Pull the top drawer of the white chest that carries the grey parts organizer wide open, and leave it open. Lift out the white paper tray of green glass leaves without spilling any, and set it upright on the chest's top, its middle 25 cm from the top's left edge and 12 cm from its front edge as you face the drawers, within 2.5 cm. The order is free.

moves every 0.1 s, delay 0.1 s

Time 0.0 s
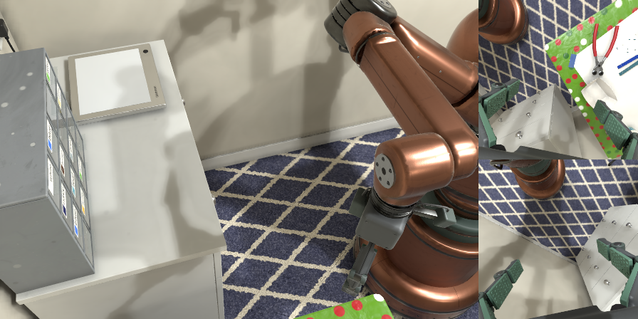C551 R575650499500600500452500412138e636599560 L559674335500600500453500412138e559611425

hold
R500503500e495509503 L500502500e496508500
R499510501e486527508 L500509501e489523500
R499520501e477545513 L499519501e483540500
R497530502500500499500e473557515 L498528502500500499500e478550500
R498532502e475555513 L498530501e479549499
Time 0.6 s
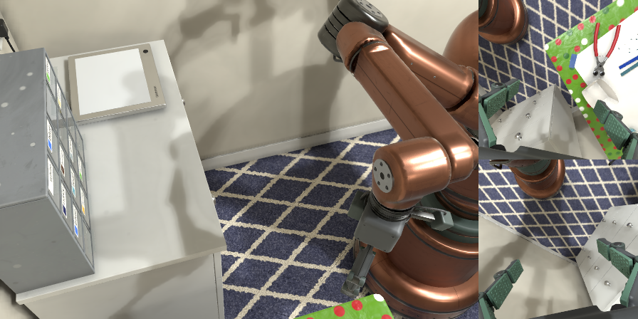C551 R575654499500600500453500412138e633605562 L559678336500600500453500412138e556616425

R500529500e478549510 L500528500e483544498
R501526500e481545508 L501526499e483541497
R501527500e480545507 L501527500e483541496
R500527500e480545507 L500527500e483541496
R501525499e480545506 L501526500e483541496
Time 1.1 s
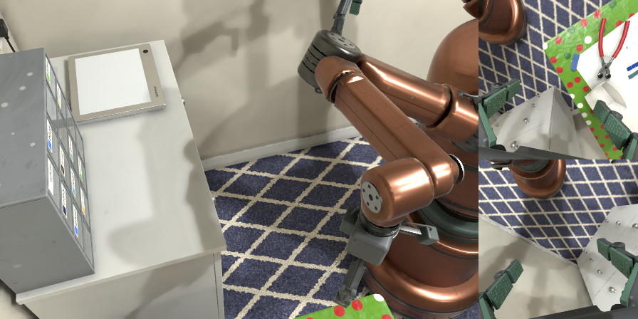C551 R574667500501600500452500412138e623626566 L559690336501600500453500412138e549635424

R503520498e480542504 L502521499500500501500e484539493
R504512498500500501500e482534501 L503513499e487531494
Re489521500 L502506499e492519494
hold
R502498500
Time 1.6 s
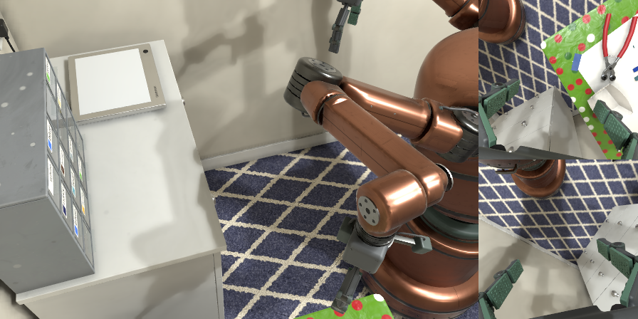C551 R575673499500600500452500412138e616642568 L559697336500600500452500412138e543649422

hold
hold
hold
R492505501501498503460e502495501
R481512502502495506460e506491502
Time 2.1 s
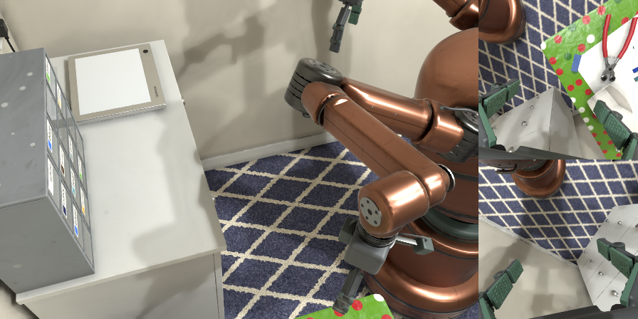C551 R575673499500600500452500412138e616642568 L559696335500600500453500412138e543650421

R465522504504492511460e509486502
R455528505505489515460e505493502
R446533507506488519460e501502503
R443535507506486520460
R440536507506486521460
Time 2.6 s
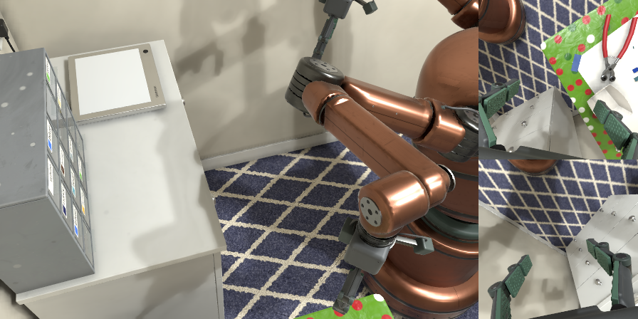C551 R559682501482598504464498407105e617639568 L559697335500600500453500412138e543649422

R440535507506486521462
R441534506506486521500
R441536506506486521500
R441537506506486521500
R441536506506486522500
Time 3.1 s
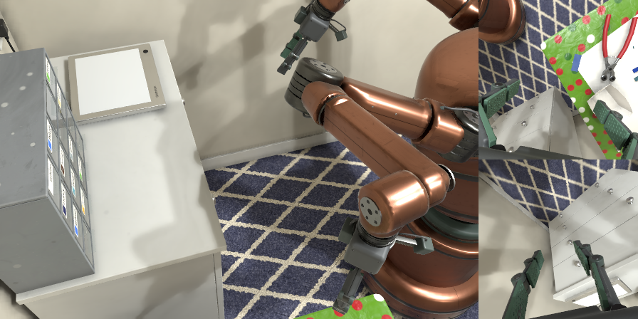C551 R535697503455589506484498401062e615647570 L559697335500600500452500412138e543650421

R441535506506486522500
R441535506506485521500
R441535506506485521500
R441536506506485521500
R441535506506486522500
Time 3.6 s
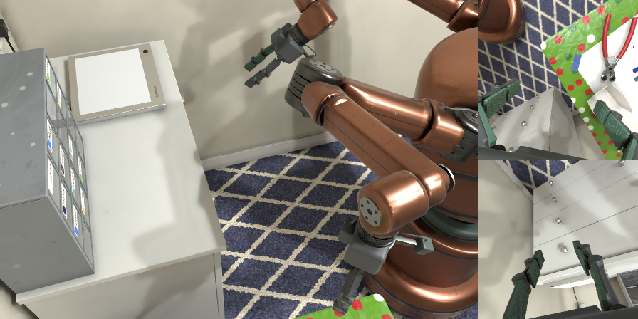C551 R513711505433574502502504400062e612659572 L559697335500600500452500412138e543650421

R442535506506486521500
R442535505506486521500
R442535506506486521500
R444534505506486521500
R448533505505487519500
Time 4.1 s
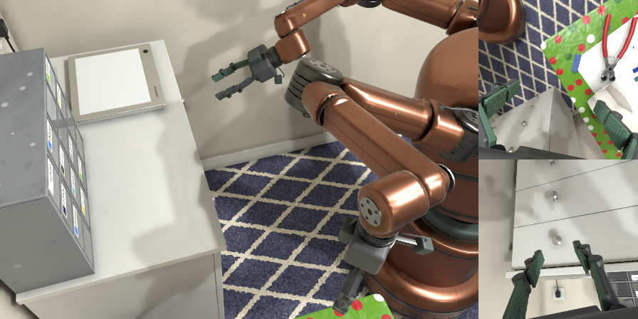C551 R489725507415552492519515403062e608675570 L559697335500600500452500412138e543650421

R458526504504489516500
R470519503503492512500e494532486
R483511502
hold
hold
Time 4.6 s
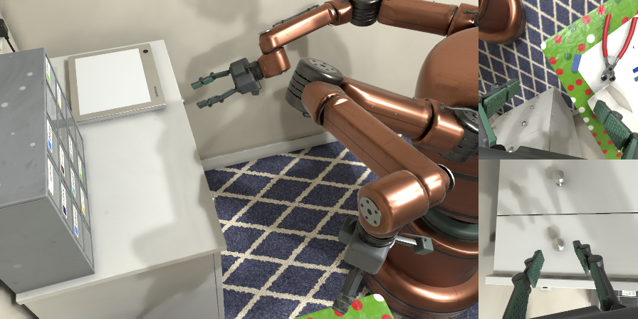C551 R472736508408534481528526408062e605689565 L559697336500600500452500412138e543650421

R500500500500500501500
hold
hold
hold
R492502499500500500485
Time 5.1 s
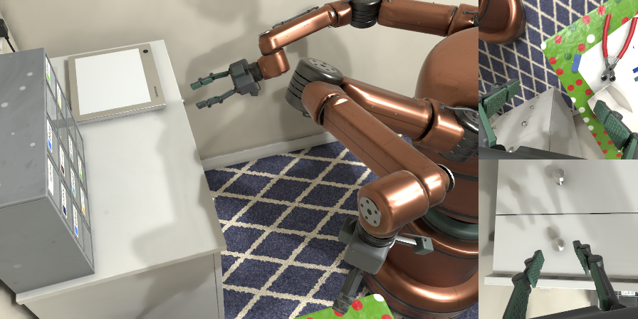C551 R471736508408533481528526408062e605690564 L559697335500600500452500412138e543650422

R483505497
R473508494
R469510492
R473507494
R480506495500500500500e484481453
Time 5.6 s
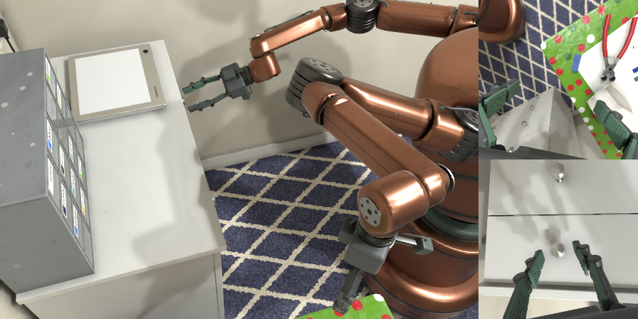C551 R464738507408534481529526408060e601688555 L559697335500600500452500412138e543650422

R486502498500501500460e487478457
R490499499500501500460e490480465
R494496501500501500460e494487477
R497498500500500500463e497493487
Re498495490
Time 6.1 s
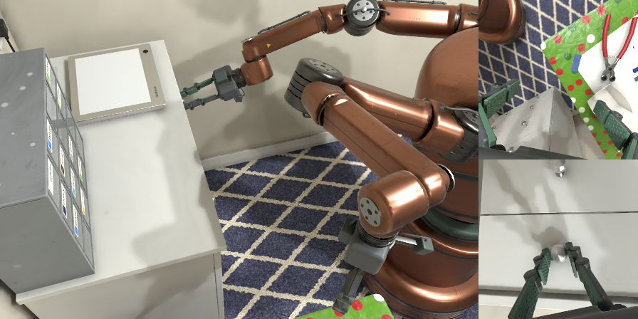C551 R458740506408534481528525407033e596681539 L559697336500600500452500412138e543650422

R498499500
R499501499
R503508496500500499500e502509507
R506508496e506521524
R507502500500500500500e510531537
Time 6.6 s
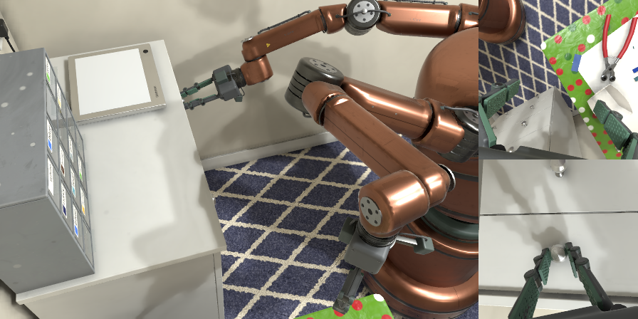C551 R458740506408534481528525407032e596680537 L559697335500600500453500412138e543650421

R510501502e511532538
R512501503e511524533
R515501504e511516530
R529501507
R546501512
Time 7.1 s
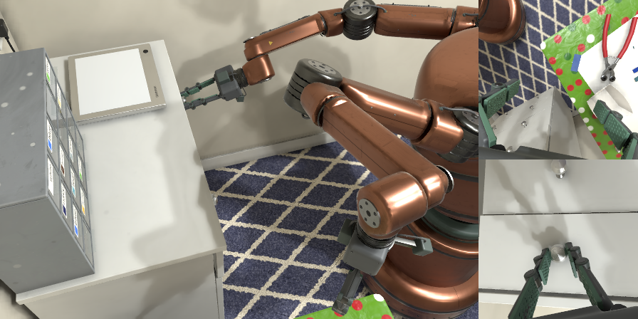C551 R459740506407533482528526407032e598690548 L559697335500600500453500412138e543650421

R562500518
R570500521
R571500520
R570500521500499499500
R570500521
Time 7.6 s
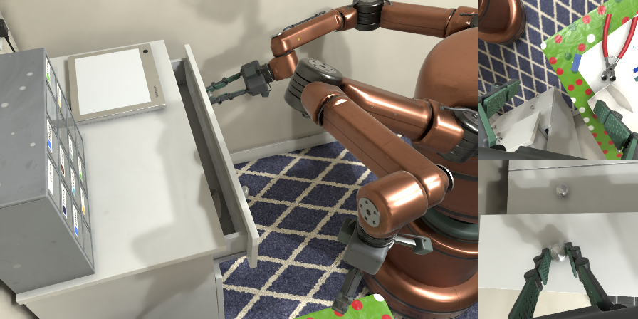C551 R484740513407533482527526407032e612700574 L559697335500600500452500412138e543650421

R571499521
R572499522
R572499522
R572499522
R571499522
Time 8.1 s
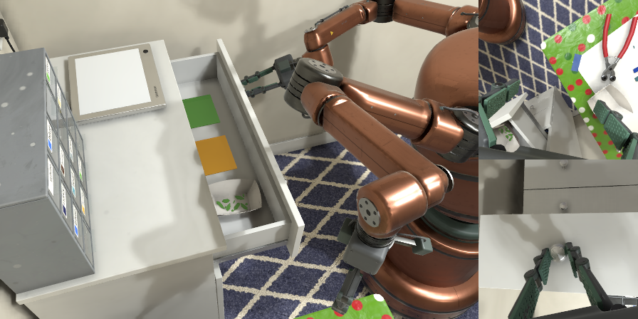C551 R511740521407533482527526407032e632705593 L559697335500600500452500412138e543650421

R566499520
R559499519
R546499515
R534499512
R521499508
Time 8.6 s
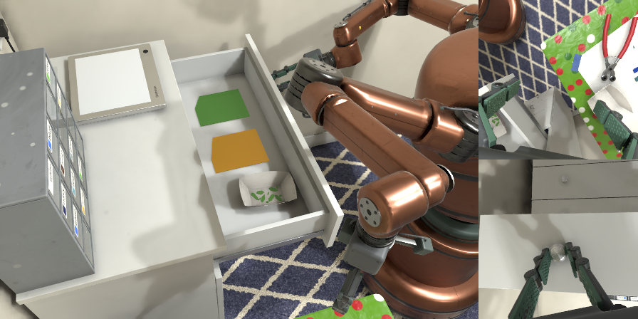C551 R534740528407533482527526407032e652705605 L559697335500600500452500412138e543650421

hold
hold
hold
R505499503500499499529 L498501510500498501500e503495511
L494503521500495502500e507489525
L488506537501492503500e509491540
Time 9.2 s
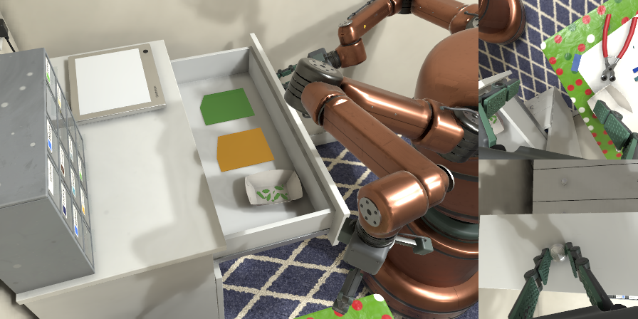C551 R537740529407533482528526407033e655705607 L559697336500600500453500412138e543650422

L483508549501490503500e514490554
L480511557501488503500e516498561
R500498500 L479511561501487503500
R509496502 L479511563501486504500e517517563
R520492505 L478511564501486504500e525511564
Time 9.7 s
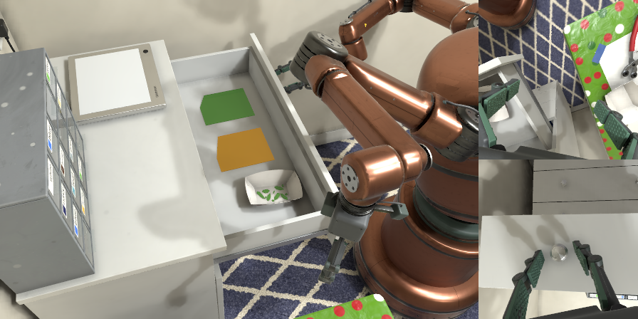C551 R538740530408534481529525408062e657703608 L553700352496600500464499407138e548647443

R533488507 L478512564502486504500e529510563
R541485508e536492512 L478510565502486504500e532515561
R539486507e536498510 L479511564502486504500e533524557
R529489505 L477513564501487504500e540515556
R517493503 L478512563501487504500e543515553
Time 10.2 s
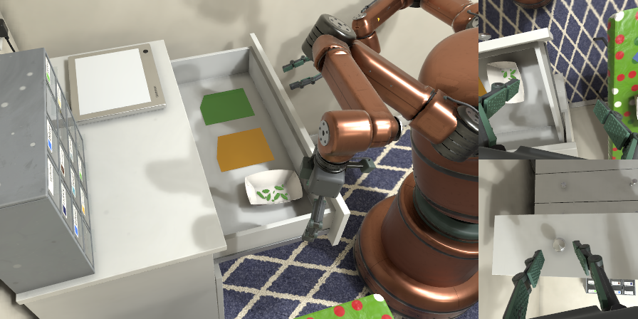C551 R549736532408534481528525408062e667701612 L543704378491600499484498401138e558655469

L479511563502487505500e544519550
L479513563502486505500e541531544
L478518562502487505500e539538539
L480527557502488504500e537542534
L482536551501489503500e534545528
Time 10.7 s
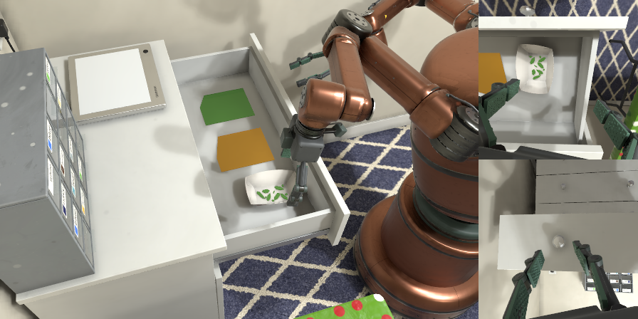C551 R554734533408534481529525408062e671700613 L534710404485599498503498400138e575665490

L487546538501492503500e527546519
L491550526501495502500e520544513
L496544513
L498534505501499501500
L499520501
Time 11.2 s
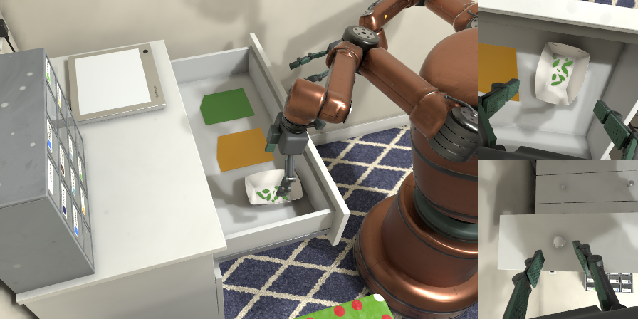C551 R554734533408534481529525408062e671700613 L527728422482598496516499401138e586683498

L500509500
hold
hold
L501508499
L501518499
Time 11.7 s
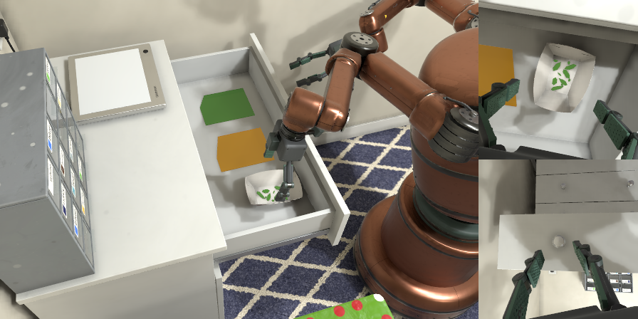C551 R554734533408534481529525408062e671700613 L527733422481598497517500401138e587687498

L501529498
L500533498500500500489
L500531498
L501525498
L501515499
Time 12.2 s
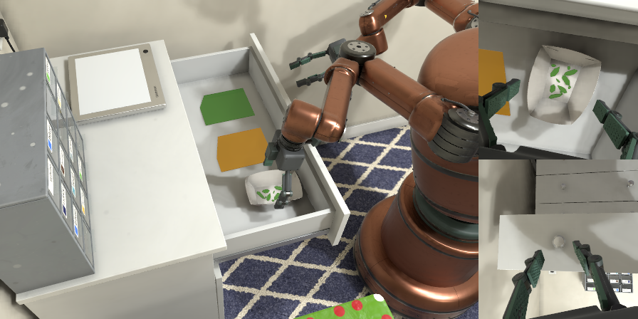C551 R554734533408534481529525408062e671700613 L527743422482598497517500401134e587694498

hold
hold
L500500500500500500486
hold
L500499500
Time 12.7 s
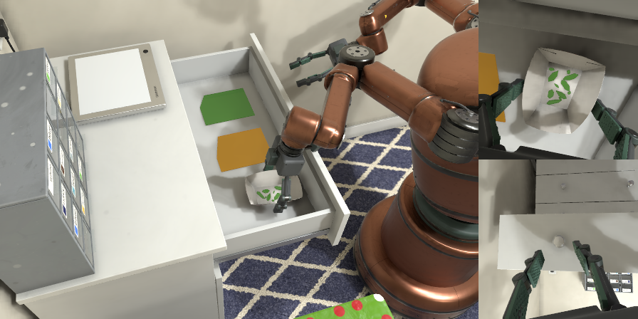C551 R554734533408534481529525408062e671700613 L527747422481598497517500401126e588697498

hold
hold
hold
hold
L500498500
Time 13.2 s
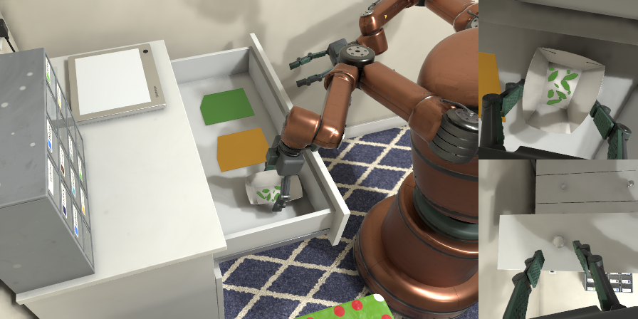C551 R554734533408534481529525408062e671700613 L527747422482598497517500401114e588697498

L500497500
L500489500
L500479499e497482501
L500464499
L500451499
